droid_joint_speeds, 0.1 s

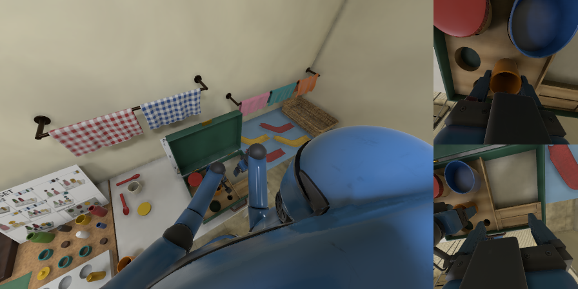R joints 30 -7 128 6 -111 -28, 395 -361 209, 17 0 -99, 0 -100 0, 94. L joints -54 29 59 -2 -87 54, 420 -207 90, 1 0 -100, 1 -100 0, 62. Torso joints 785. Base. Head -29 51. Camera 141 -38 925, 53 -31 -79, -49 -87 1

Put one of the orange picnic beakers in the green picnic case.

[0.00, 0.00, 0.00, 0.00, 0.00, 0.00, 0.00, -0.01, 0.03, -0.12, 0.00, 0.08, 0.01, 0.39, 0.000, 0.000, 0.000, 0.00, 0.00, 0.00]
